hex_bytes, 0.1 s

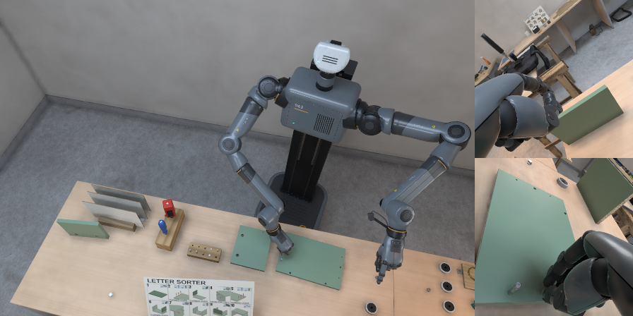R 212 1592 581, 0 100 1, 68 0 -73, 0, tips 17 40 123, 24 54 124, 6 52 124, -13 42 57. L 521 1297 407, -2 99 -14, 16 14 98, 0, tips 36 -77 95, 30 -110 121, 6 -40 65, -13 -38 59. Base. Camera 1638, 0 83 56, 100 0 0

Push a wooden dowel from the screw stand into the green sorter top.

8007FD80E800800800FED800800800800800800800800800800800800800800800800800800FFF800800800800800800800800800800800800800800800
